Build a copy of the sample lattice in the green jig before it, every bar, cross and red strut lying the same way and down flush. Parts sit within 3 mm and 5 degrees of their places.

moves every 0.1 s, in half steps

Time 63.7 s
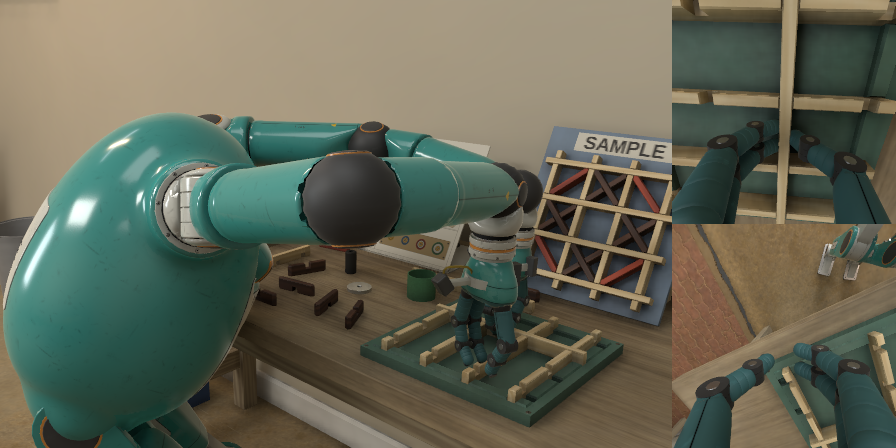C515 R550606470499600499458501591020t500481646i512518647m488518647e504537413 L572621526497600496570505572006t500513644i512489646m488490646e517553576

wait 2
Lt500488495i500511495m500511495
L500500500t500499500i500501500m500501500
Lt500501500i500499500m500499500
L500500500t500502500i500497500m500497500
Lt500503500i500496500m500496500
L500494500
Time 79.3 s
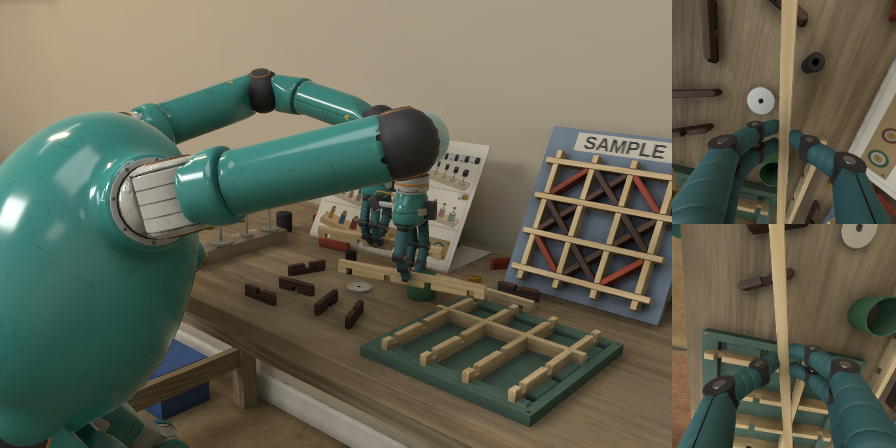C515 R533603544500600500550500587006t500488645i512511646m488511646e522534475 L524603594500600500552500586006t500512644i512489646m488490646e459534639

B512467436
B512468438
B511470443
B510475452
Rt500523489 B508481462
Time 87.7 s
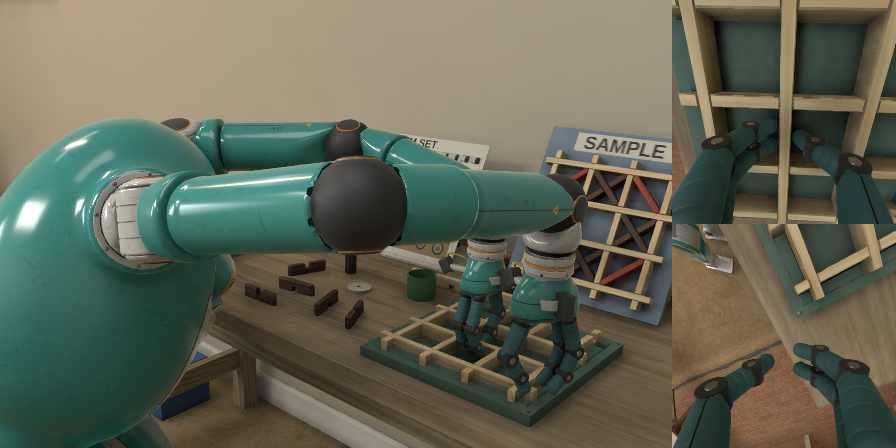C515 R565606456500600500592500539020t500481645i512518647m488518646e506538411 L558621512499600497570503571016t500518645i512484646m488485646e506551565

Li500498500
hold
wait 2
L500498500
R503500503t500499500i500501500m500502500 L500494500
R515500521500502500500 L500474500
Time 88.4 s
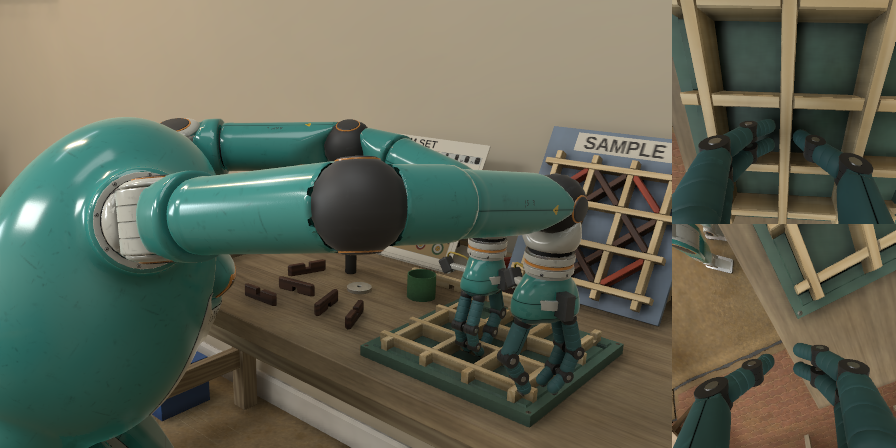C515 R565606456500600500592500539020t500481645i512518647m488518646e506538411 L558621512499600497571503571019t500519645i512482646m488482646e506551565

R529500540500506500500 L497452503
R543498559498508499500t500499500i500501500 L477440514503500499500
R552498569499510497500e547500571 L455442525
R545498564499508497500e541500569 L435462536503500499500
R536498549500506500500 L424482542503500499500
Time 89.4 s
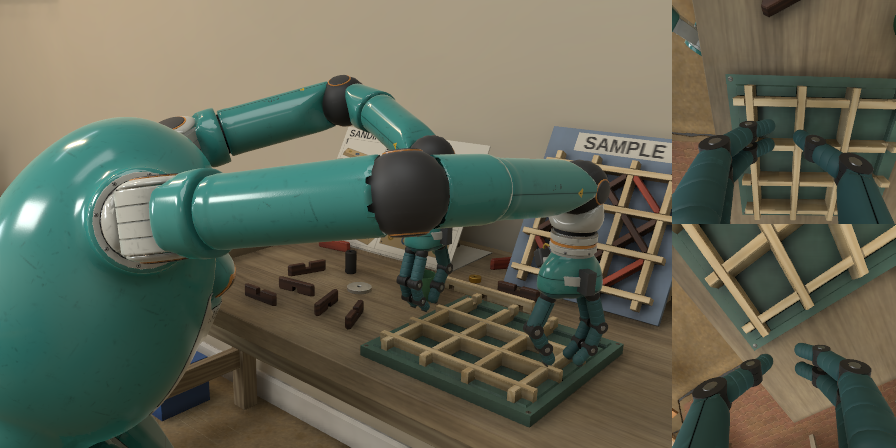C515 R578606474500600500595500530023t500479645i512520647m488519646e518540430 L537606523501600500571500571019t500519645i512482646m488482646e503533589

hold
B500501501
B500504507
R500500500 B499509519
B498516533
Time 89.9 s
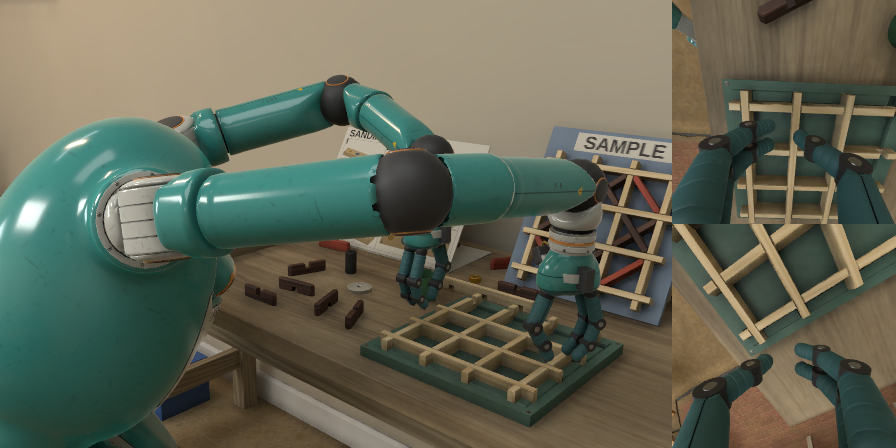C515 R579606480500600500594500533023t500479645i512520647m488519646e520540435 L537607528500600500569500573019t500519645i512482646m488482646e501534592

B497522546
B496527556
B495530563
B495532568
B495533570
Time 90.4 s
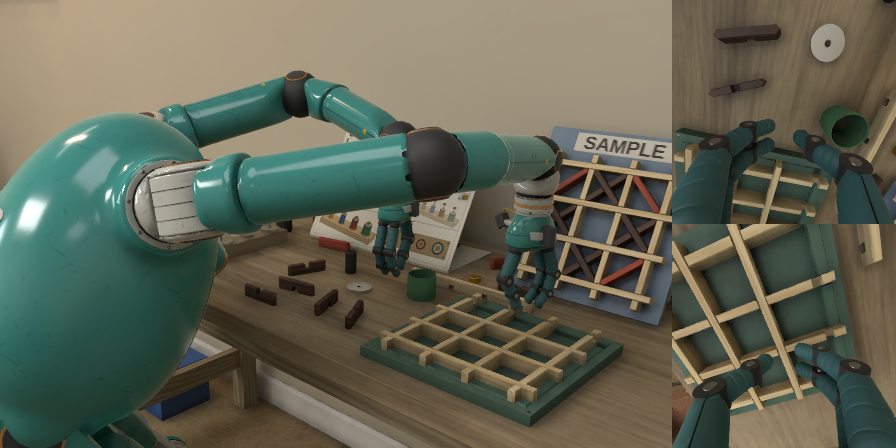C515 R577606531500600500585500552023t500479645i512520647m488519646e530540474 L526607568500600500551500586019t500519645i512482646m488482646e477534624

B495533570
B495532566
B496529560
B496524551
B497519540
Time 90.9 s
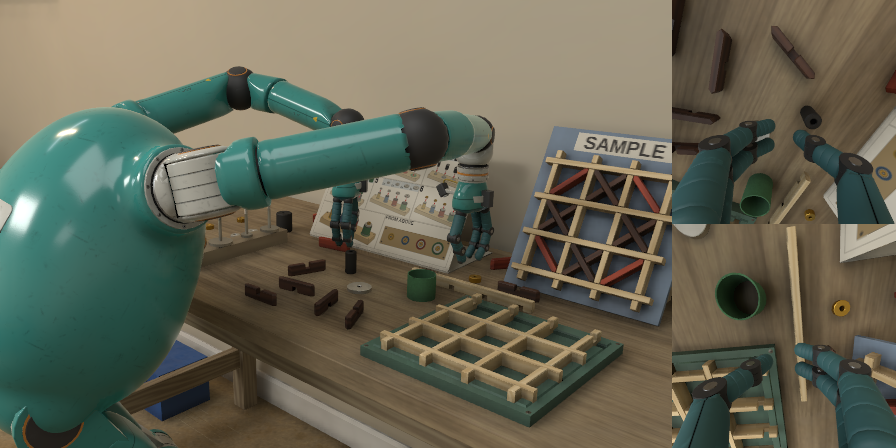C515 R562606586500600500570500571023t500479645i512520647m488519646e530540518 L503606610500600500529500596019t500519645i512482646m488482646e443534651

B498513527
B500506514
hold
hold
hold
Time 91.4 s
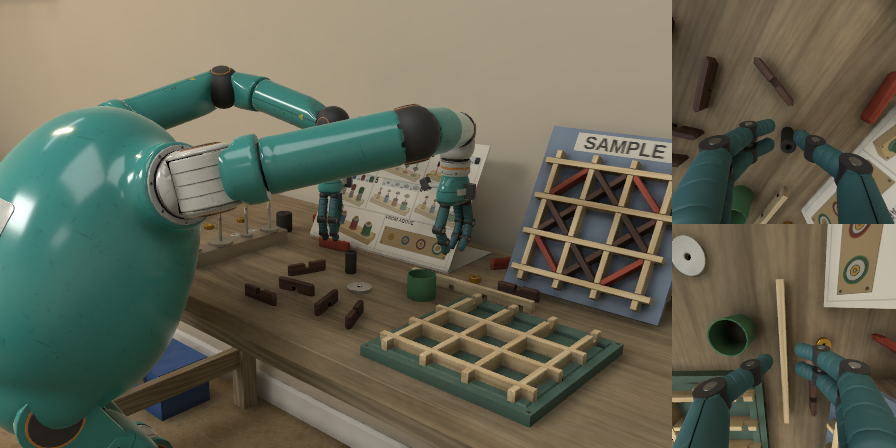C515 R558606596500600500566500575023t500479645i512520647m488519646e529540528 L498607617500600500524500597019t500519645i512482646m488482646e435534656

hold
hold
hold
hold
R512522487
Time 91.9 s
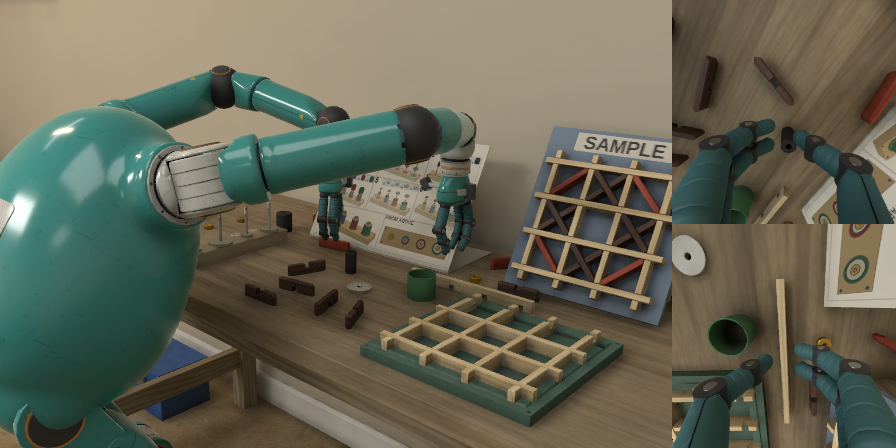C515 R558606596500600500566500575023t500479645i512520647m488519646e529540528 L498606617500600500524500597019t500519645i512482646m488482646e435534656

R524544478
R531554472
R528552473502500501500t500503500i500497500m500498500
R525546476t500505499i500496499m500496499
R520538482t500503500i500496500m500497500
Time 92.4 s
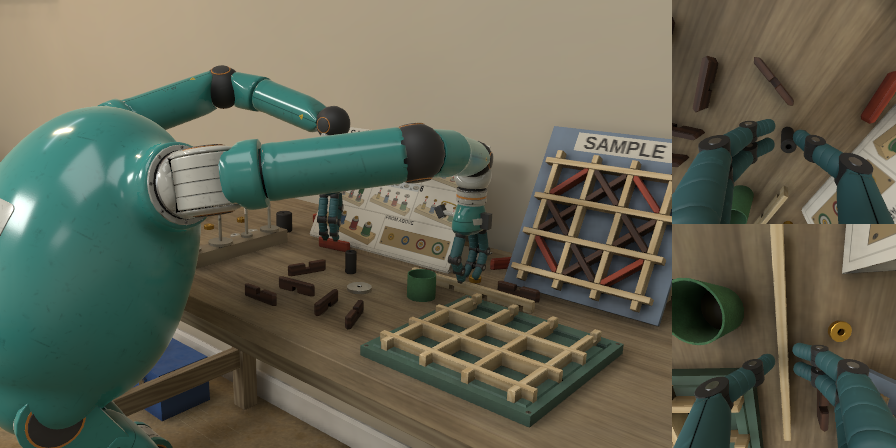C515 R566620589499600501566500575018t500482645i512517646m488517646e530546525 L498606617500600500524500597019t500519645i512482646m488482646e435534656

R513528490t500504500i500495500m500496500
R504520495i500496500m500496500
Rt500504500i500495500m500496500
Rt500504500i500495500m500496500
R500500500t500499500i500498500m500496500
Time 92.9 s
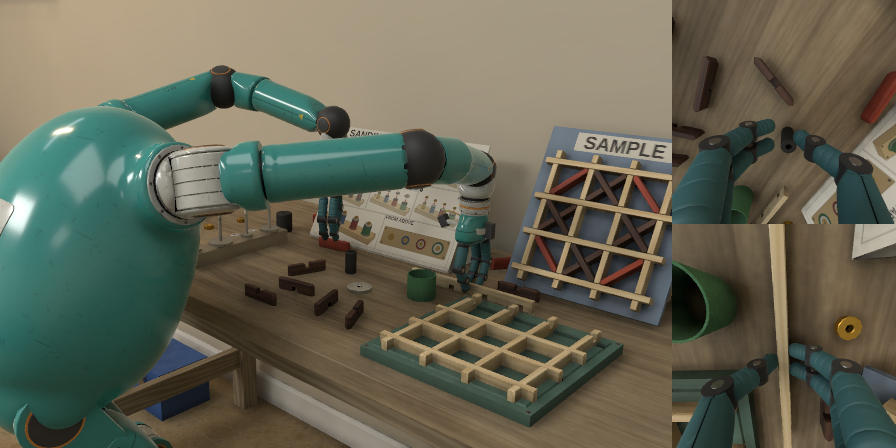C515 R567623588500600501566500575010t500486646i512512647m488513646e531549525 L498606617500600500524500597019t500519645i512482646m488482646e435534656

Ri500500499m500496500
Rt500507497i500494497m500496498
Rt500518493i500487495m500491496
Rt500526487i500481492m500484492
Rt500525487i500480491m500482492
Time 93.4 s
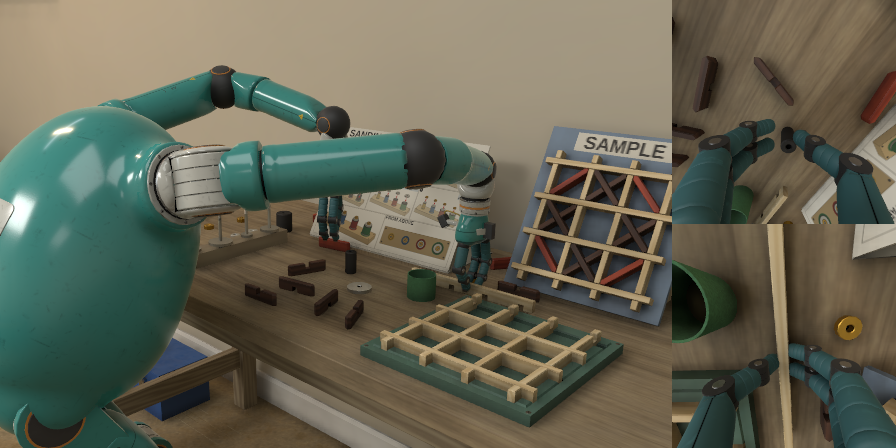C515 R567623588500600501566500575006t500488645i512511646m488511646e531549524 L498606617500600500524500597019t500519645i512482646m488482646e435534656

Ri500479490m500482491
hold
R500494500
R500468500
R502440496e496464494
R511424472e495458474
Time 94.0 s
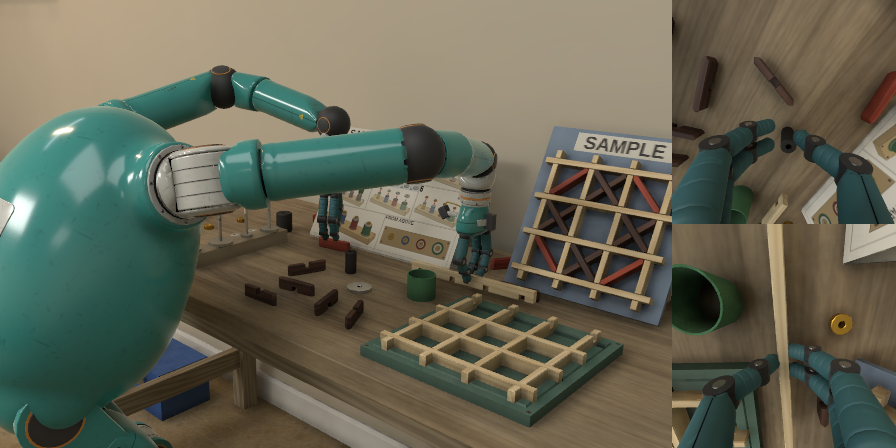C515 R567617588500600501566500575006t500488645i512511646m488511646e530545524 L498606617500600500524500597019t500519645i512482646m488482646e435533656

R521426444
R529450419501502498500
R536472407503502497500
R537490399503502499500
R537498399503502499500
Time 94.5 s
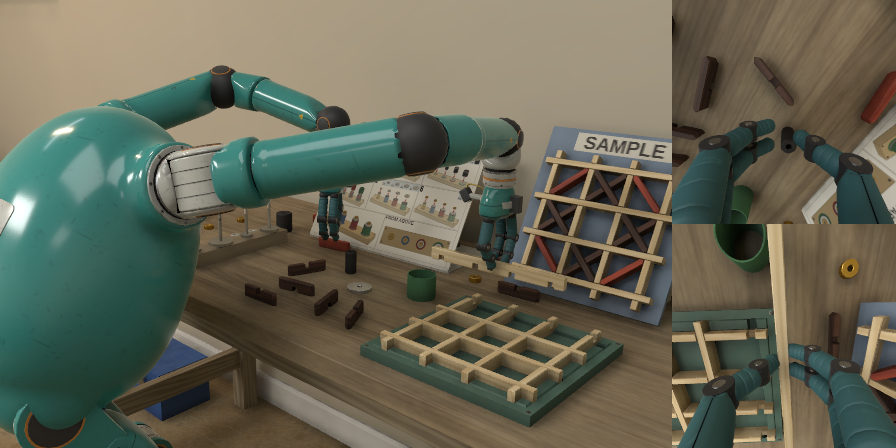C515 R575605566502600503567497574006t500488645i512511646m488511646e529540506 L498606617500600500524500597019t500519645i512482646m488482646e435534656

R537506399501504498500e486494440
R538516403
R531528424
R522540446
R511526472
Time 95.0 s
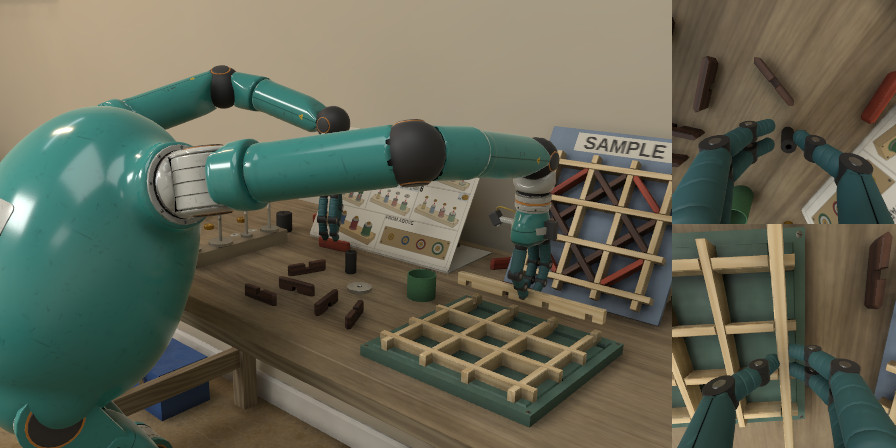C515 R585611543502600503568496573006t500488645i512511646m488511646e526541494 L498607617500600500524500597019t500519645i512482646m488482646e435534656

R503508493501500498500
hold
hold
R498508499503502499500
R498516499504502500500
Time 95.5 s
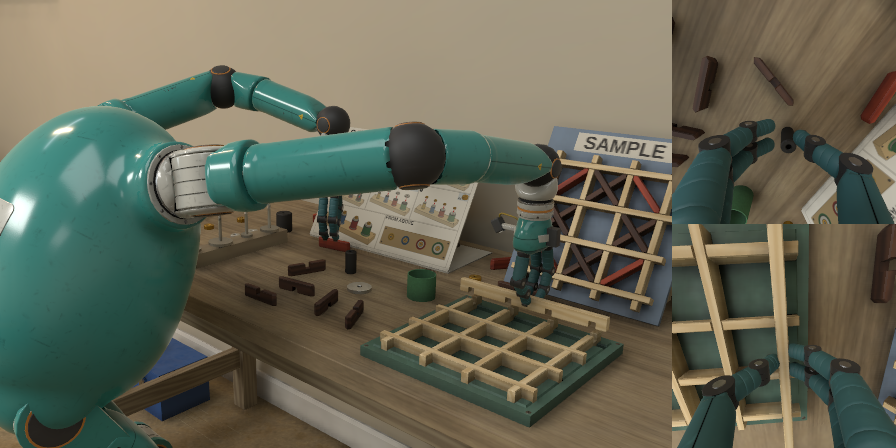C515 R585613543503600504569495572006t500488645i512511646m488511646e526542493 L498606617500600500524500597019t500519645i512482646m488482646e435533656

R501518498
R500516500
R499518502
R500522500
R500522500
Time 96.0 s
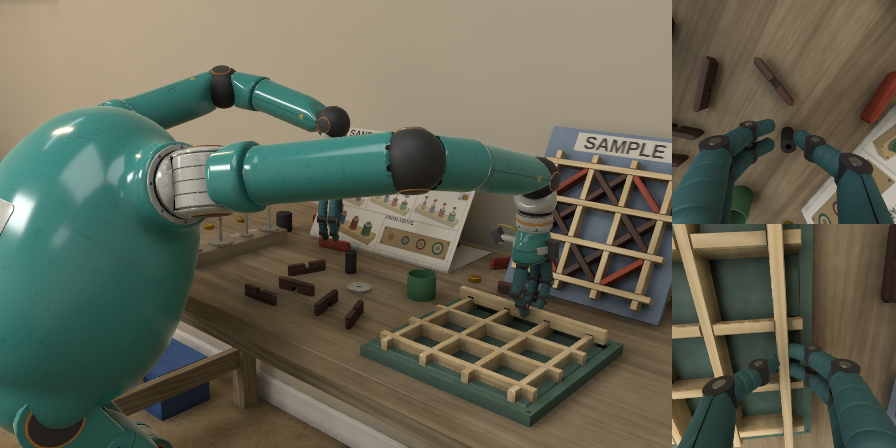C515 R585618542503600505569494572006t500488645i512511646m488511646e526544493 L498606617500600500524500597019t500519645i512482646m488482646e435533656

R500520500
R500512500501500498500
hold
R500500500
hold
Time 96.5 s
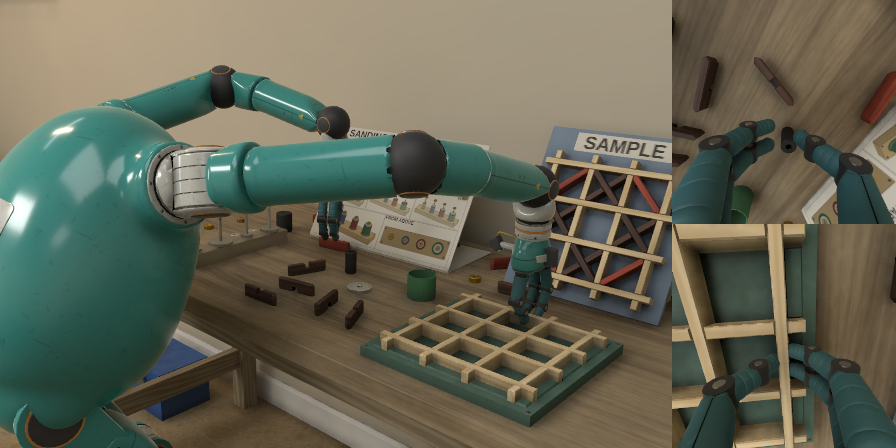C515 R585621542504600506569493572006t500488645i512511646m488511646e527545493 L498606617500600500524500597019t500519645i512482646m488482646e435533656

Rt500518491i500484493m500486494
Rt500506497i500494498m500495498
Rt500499500i500501500m500501500
Rt500498500i500502500m500502500
R501500498t500497500i500503500m500503500
Rt500497500i500504500m500504500
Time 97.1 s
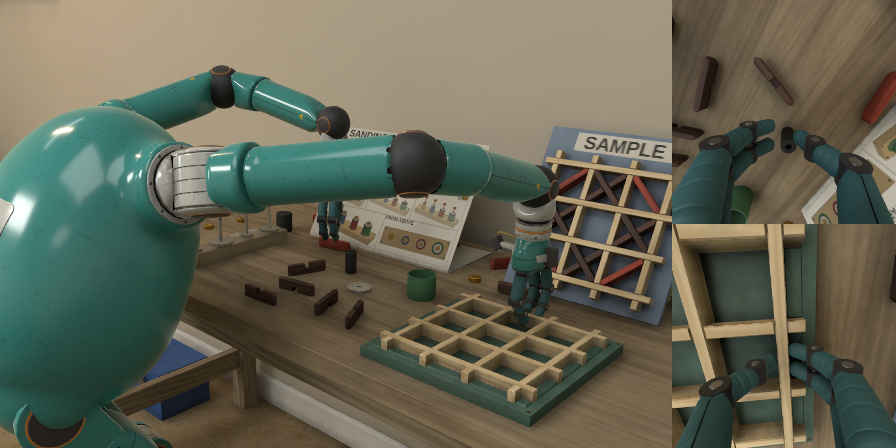C515 R585620542504600506569493572012t500484645i512513647m488514646e527545493 L498606617500600500524500597019t500519645i512482646m488482646e435533656

R500494500i500502500m500502500
R501466503t500499500i500503500m500502500
R501440509502500501500t500499500
R500442543503498497500m500501500
R499458582507496494500m500501500e510488539
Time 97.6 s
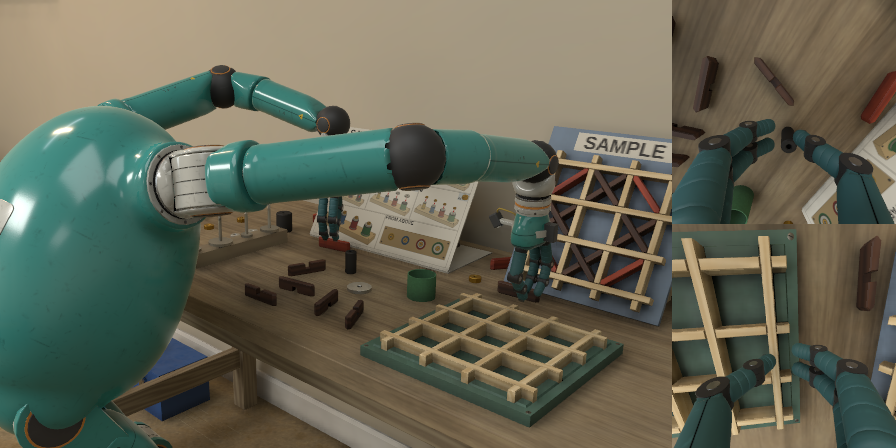C515 R585610549505600508568491573017t500482645i512517647m488516646e526542494 L498606617500600500524500597019t500519645i512482646m488482646e435533656

R498478605510496491500e513492548
R498492610512494487500e510498545
R497500609512494487500
R498504605508494490500
R501506593505494493500
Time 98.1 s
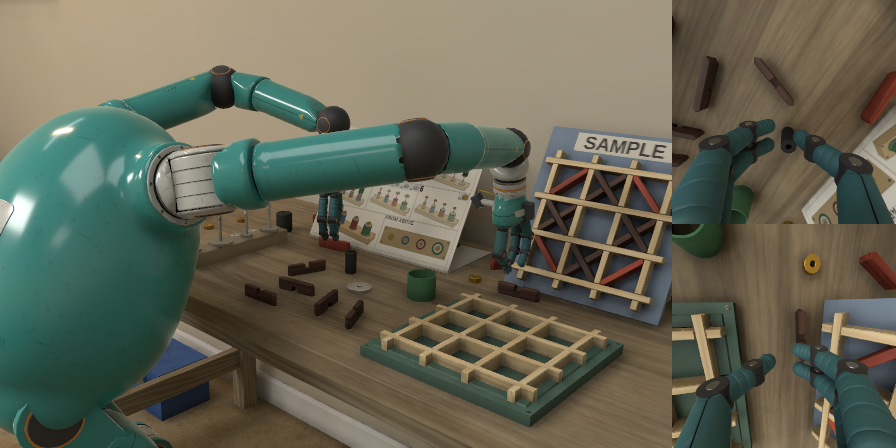C515 R584608578513598517563478575018t500482645i512517647m488517646e530542509 L498606617500600500524500597019t500519645i512482646m488482646e435534656

R500510574
R500508541
hold
hold
hold
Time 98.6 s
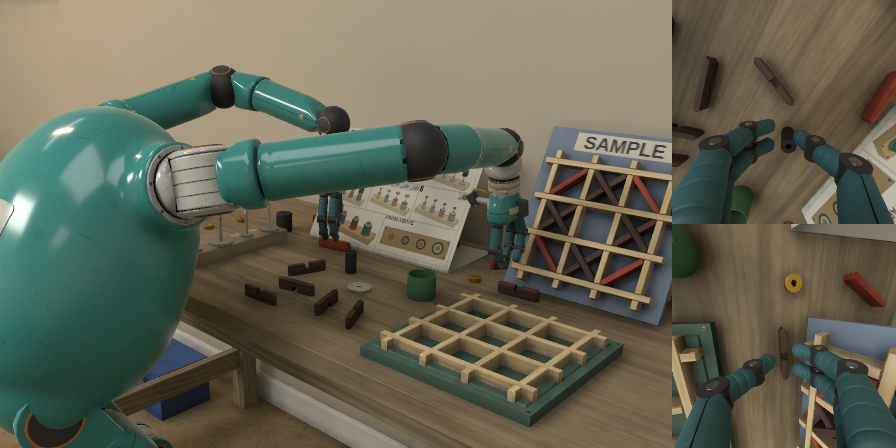C515 R584609586514597518562477575018t500482645i512517647m488517646e530544517 L498606617500600500524500597019t500519645i512482646m488482646e435534656

R505536504501498498500
R508566507
R508564507e503524519
R508542507t500503500i500496500m500497500
R504526506t500504500i500495500m500496500
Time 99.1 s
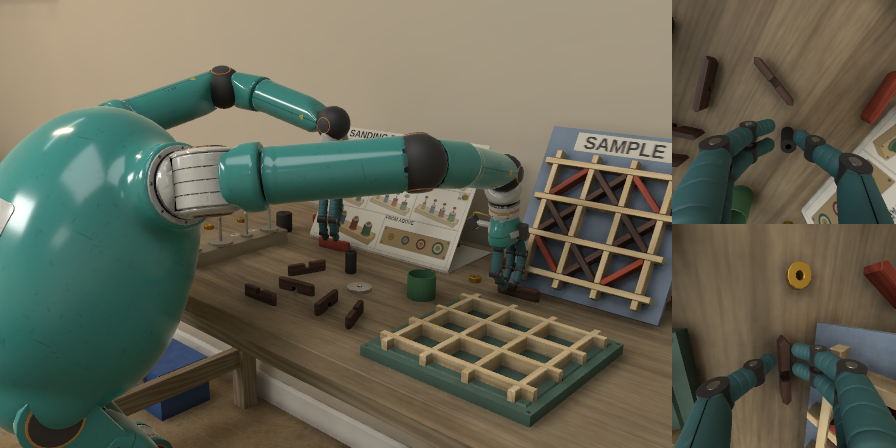C515 R586622588514597518561477576015t500483645i512515647m488516646e531549520 L498606617500600500524500597019t500519645i512482646m488482646e435534656

R503520503i500495500m500496500
Rt500504500i500495500m500496500
Rt500499500i500495500m500501500
Rt500501500i500499500m500501500
R500502500t500510496i500492496m500493497
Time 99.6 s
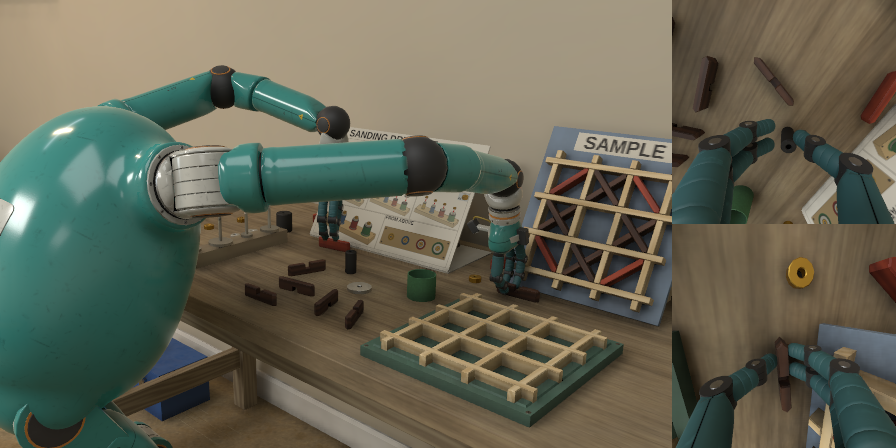C515 R586624588515597518561477575010t500485645i512512647m488512646e531551521 L498606617500600500524500597019t500519645i512482646m488482646e435534656

Rt500520490i500486493m500486494
Rt500525486i500481490m500481491
Rm500482492
hold
Rt500523488m500482492
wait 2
R499498497497502501500
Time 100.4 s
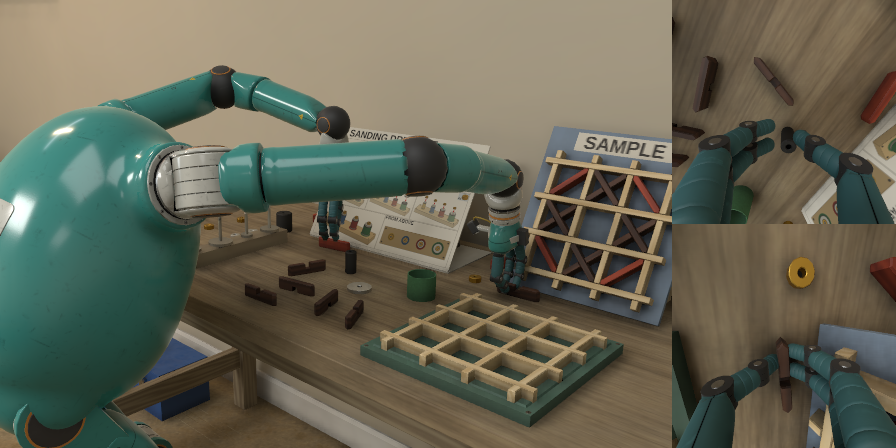C515 R586624588515597518561477575006t500488644i512510646m488511645e531551521 L498606617500600500524500597019t500519645i512482646m488482646e435534656

R496496494495502502500
R494496493492502503500
R494498493491504505500
R496502494494504504500
R498506495494502504500t500518491i500486493m500486494
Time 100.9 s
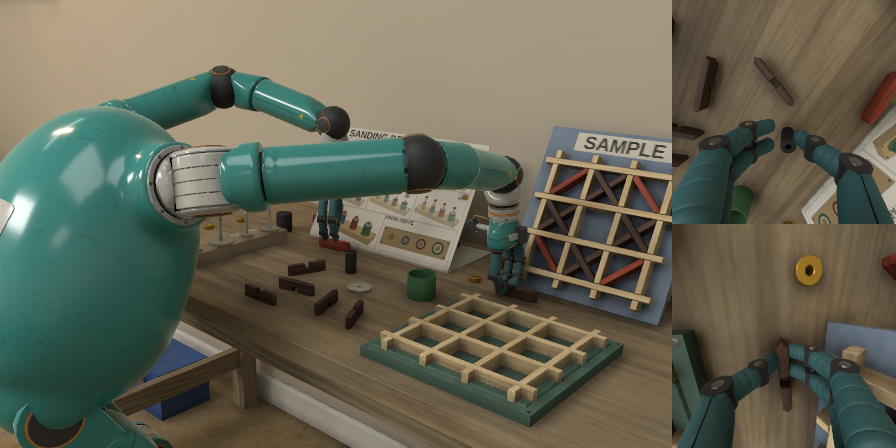C515 R585624586512599512564484575006t500488644i512510646m488511645e531550523 L498606617500600500524500597019t500519645i512482646m488482646e435534656

Rt500506497i500495498m500495498
R498502499t500499500i500501500m500501500
Rt500498500i500502500m500502500
Rt500498500i500502500m500503500
hold
Ri500501500m500501500
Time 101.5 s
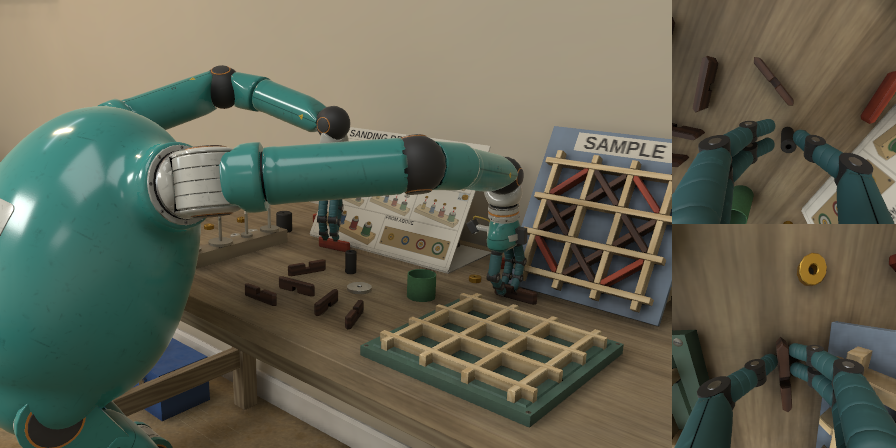C515 R585624586511599510564485575012t500484644i512513646m488514646e531551524 L498606617500600500524500597019t500519645i512482646m488482646e435534656

hold
R500498500499500502500i500503500m500501500
R502496501489498511500t500499500
R503494503482496518500t500498501i500503500m500502501
R500496504486496514500
hold
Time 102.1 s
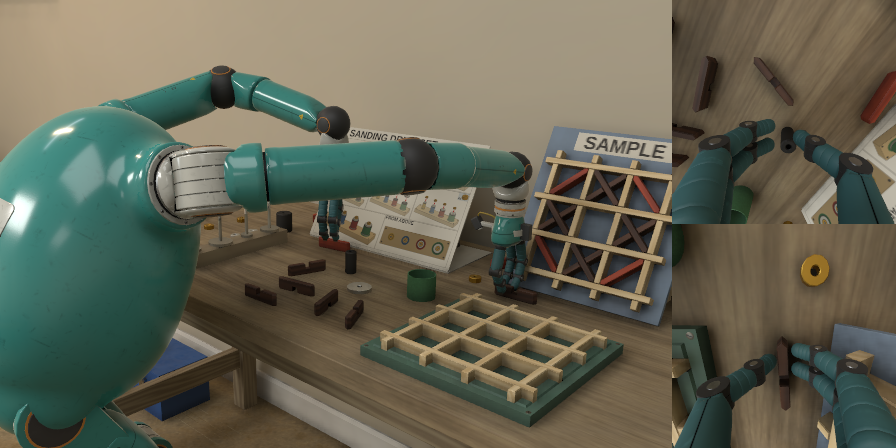C515 R585624586501600501563498577016t500483645i512516646m488516646e530554535 L498607617500600500524500597019t500519645i512482646m488482646e435534656

Rm500501500
R500500500t500504500i500496500m500496500
Rt500505500m500495500
Ri500496500
Rt500505500i500496500m500495500
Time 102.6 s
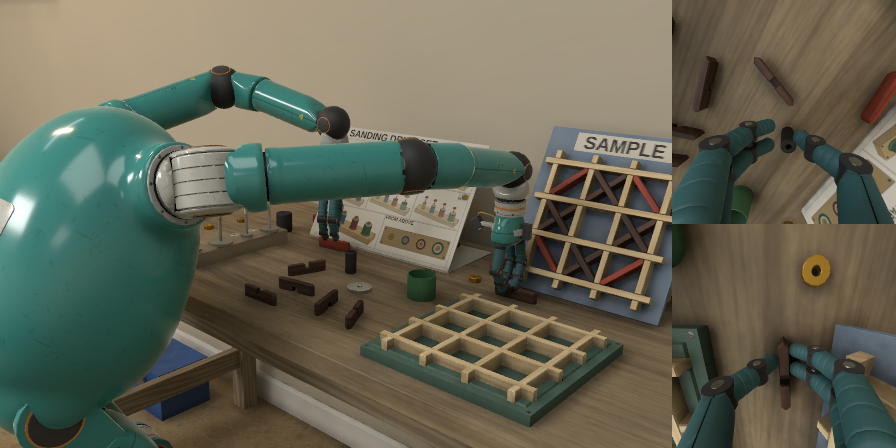C515 R585624586501600501563499577010t500486646i512514646m488513647e529554536 L498606617500600500524500597019t500519645i512482646m488482646e435534656

Rt500499500i500495500m500499500
Rt500505498i500497499m500496498
Rt500515493i500490496m500489495
Rt500524487i500484492m500482492
Rt500526486i500482491m500480491
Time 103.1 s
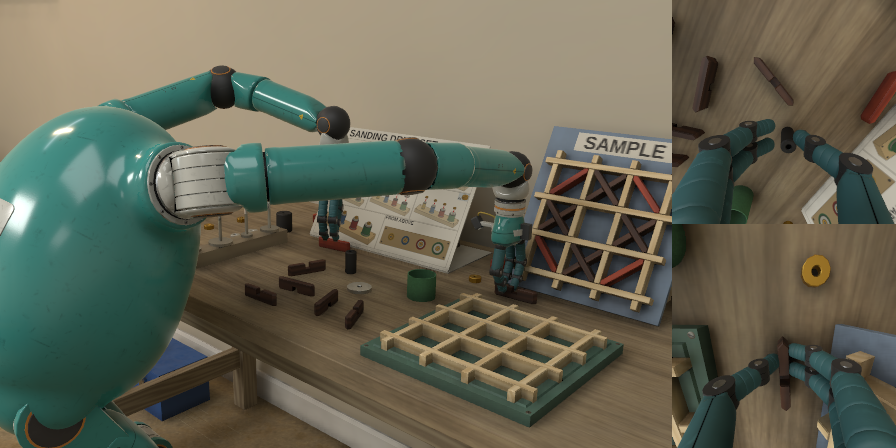C515 R585624586501600501563498577007t500488645i512512646m488511646e529554536 L498606617500600500524500597019t500519645i512482646m488482646e435534656

Ri500481490
Ri500481491
Rt500524487m500480490
hold
R500494500
R500470500
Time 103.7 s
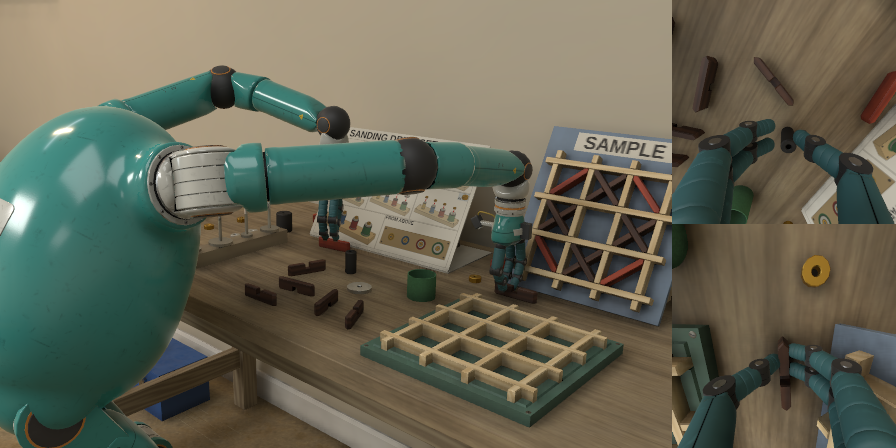C515 R585622586501600501563499577006t500488645i512511646m488511646e529554536 L498607617500600500524500597019t500519645i512482646m488482646e435534656

R500444496
R495428476
R488430454499496502500
R485448437502482501500e505456420
R483472430502470501500e498468410
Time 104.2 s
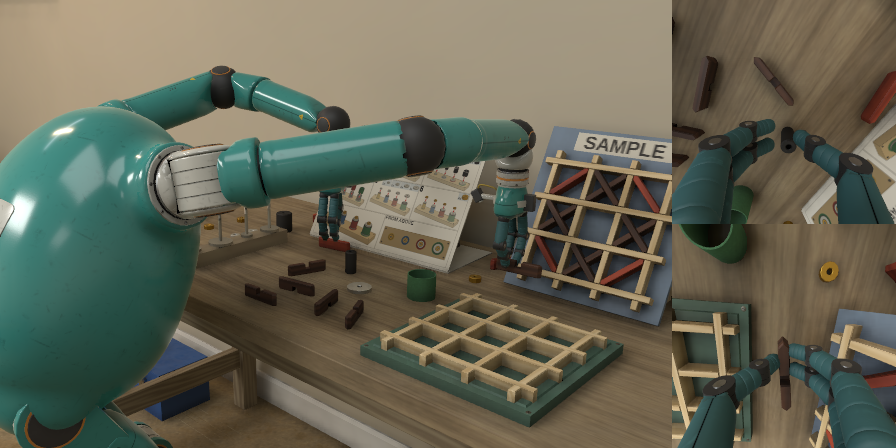C515 R582606575502600502556498583006t500488645i512511646m488511646e530543523 L498607617500600500524500597019t500519645i512482646m488482646e435534656

R483486426502466501500e494478413
R483492426502466501500
R481498425504464502500
R483500426504464502500
R484502424502466501500
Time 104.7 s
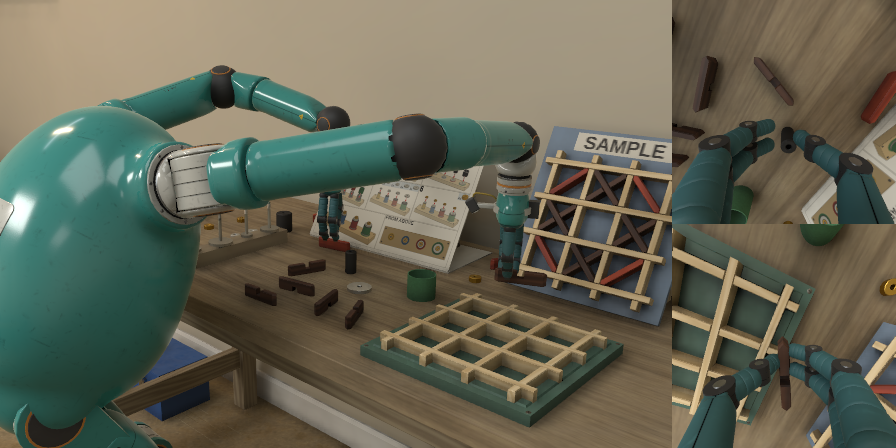C515 R578605555501600505525495597006t500488645i512511646m488511646e527539499 L498606617500600500524500597019t500519645i512482646m488482646e435534656

R481504425501466498500
R483508426501464498500
R484516429500466500500
R487528443499476502500
R489536459499488502500
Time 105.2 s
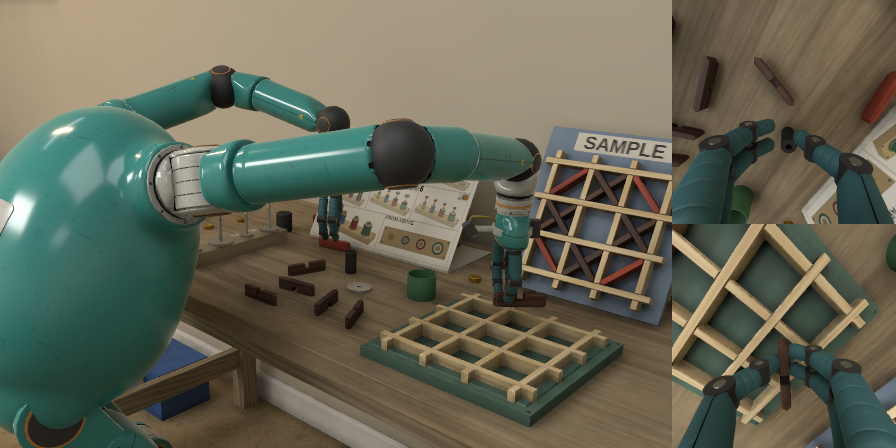C515 R573610537501600505498495600006t500488645i512511646m488511646e521539482 L498606617500600500524500597019t500519645i512482646m488482646e435533656

R494526478
hold
R500500500500500500500
hold
R500500500
R500508500503498499500
R498516499503498497500
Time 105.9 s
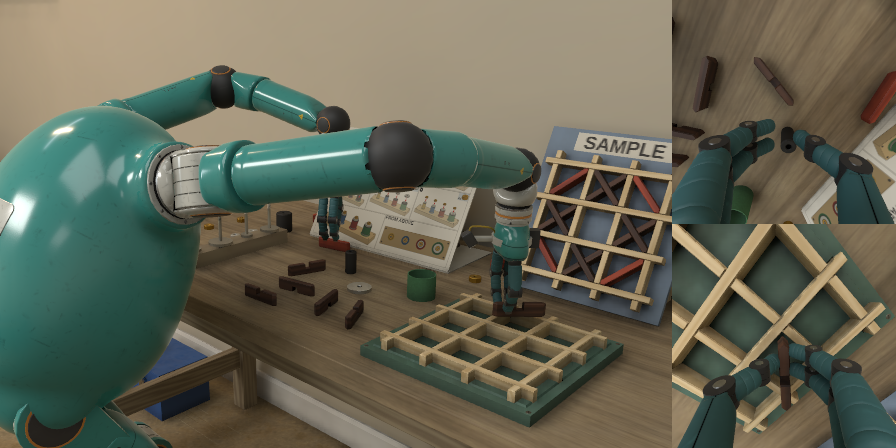C515 R573612535501600506496494600006t500488645i512511646m488511646e520539480 L498606617500600500524500597019t500519645i512482646m488482646e435533656

R498518499
R500516500501500498500
R500516500
R500514500
hold
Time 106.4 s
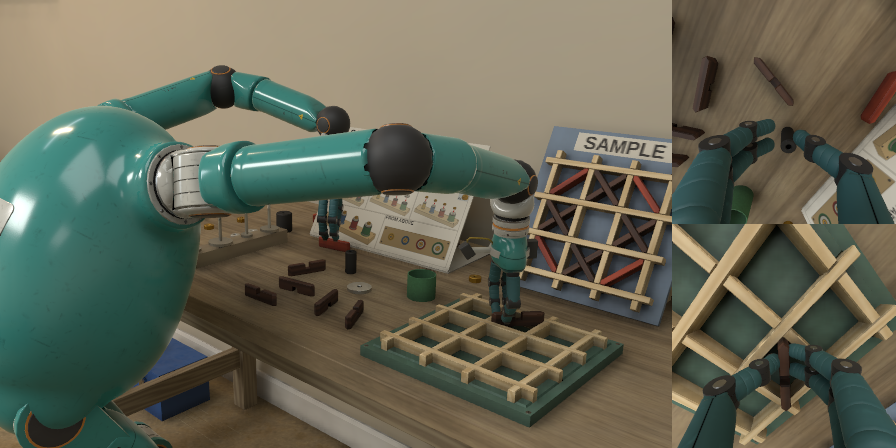C515 R573617535503600507496493600006t500488645i512511646m488511646e520540480 L498606617500600500524500597019t500519645i512482646m488482646e435533656

hold
R503502499t500518491i500485493m500485493 L501500530500498500500t500502500i500498500m500498500
Rt500506497i500495498m500495498 L500500563500496500500
R502502501t500499500i500501500m500501500 L496500589500492500500
Rt500498500i500502500m500502500 L491500600500492500500
